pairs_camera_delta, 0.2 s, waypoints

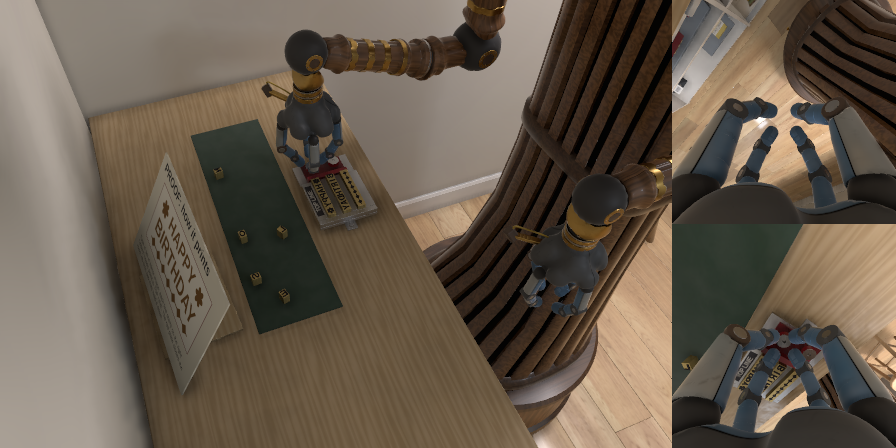R -57 -147 1370, 0 63 78, 98 -14 12, 26, tips 0 -23 179, 23 0 179, 0 23 179, -22 0 179. L 416 137 1186, -1 63 78, -42 -71 57, 34, tips 0 27 179, 27 0 179, 0 -27 178, -27 0 179. Base. Camera 1844, 0 -63 -78

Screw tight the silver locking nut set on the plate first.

R: position x=+0 y=+0 z=+1 rotation rx=+0.0 ry=+0.0 rz=-0.1 grip=+1 thumb thumb_x=+0 thumb_y=+0 thumb_z=-1 index index_x=+0 index_y=+0 index_z=+0 middle middle_x=+0 middle_y=+0 middle_z=+0 ring ring_x=+0 ring_y=+0 ring_z=+0 | L: position x=+0 y=+0 z=+0 grip=+1 thumb thumb_x=+0 thumb_y=+0 thumb_z=+0 index index_x=+0 index_y=+0 index_z=+0 middle middle_x=+0 middle_y=-1 middle_z=+0 ring ring_x=+0 ring_y=+0 ring_z=-1 | base forward=+0 left=+0 turn_left=+0.0
